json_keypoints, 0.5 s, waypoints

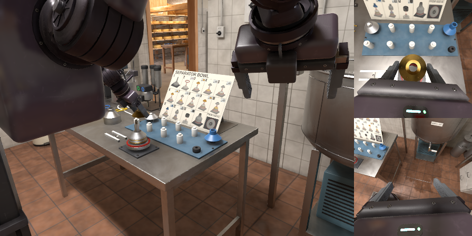R 271 -420 1154, 66 15 -73, 30 -95 8, 110. L 477 252 923, 55 -5 -83, -9 -100 0, 75. Base. Camera -118 -564 1250, 66 67 -34, 70 -71 -4
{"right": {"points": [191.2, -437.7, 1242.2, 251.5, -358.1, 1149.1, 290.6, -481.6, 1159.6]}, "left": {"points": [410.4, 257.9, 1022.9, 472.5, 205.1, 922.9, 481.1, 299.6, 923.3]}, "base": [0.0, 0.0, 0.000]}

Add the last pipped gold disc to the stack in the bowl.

{"right": {"points": [192.2, -437.6, 1242.1, 252.3, -358.2, 1148.8, 291.4, -481.7, 1159.4]}, "left": {"points": [382.7, 258.6, 1021.4, 444.2, 207.7, 921.3, 452.8, 296.4, 921.2]}, "base": [0.1, 0.0, 0.000]}
